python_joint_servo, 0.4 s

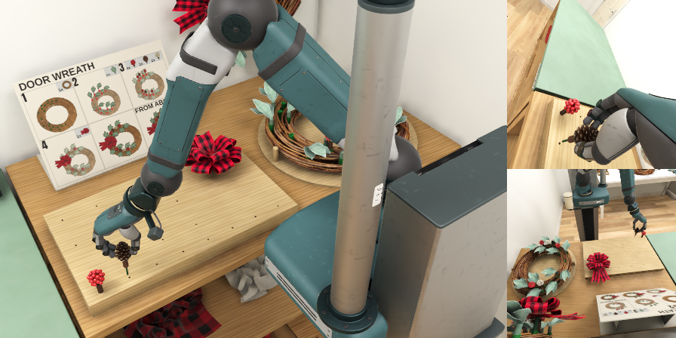R joints -47 35 123 -16 -10, 397 377 92, 9 -6 -99, 57 82 0, 28, tips 15 24 124, 23 67 125, 6 68 125. Torso joints 717. Base. Camera -412 541 940, 66 -40 -64, -54 -84 -3
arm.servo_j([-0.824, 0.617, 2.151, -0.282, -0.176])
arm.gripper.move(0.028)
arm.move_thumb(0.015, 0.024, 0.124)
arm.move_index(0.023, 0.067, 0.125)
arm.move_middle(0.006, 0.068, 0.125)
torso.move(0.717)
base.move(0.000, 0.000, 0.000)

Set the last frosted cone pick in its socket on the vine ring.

arm.servo_j([-0.811, 0.415, 2.175, -0.104, -0.172])
arm.gripper.move(0.014)
arm.move_thumb(0.016, 0.032, 0.122)
arm.move_index(0.023, 0.064, 0.125)
arm.move_middle(0.006, 0.065, 0.125)
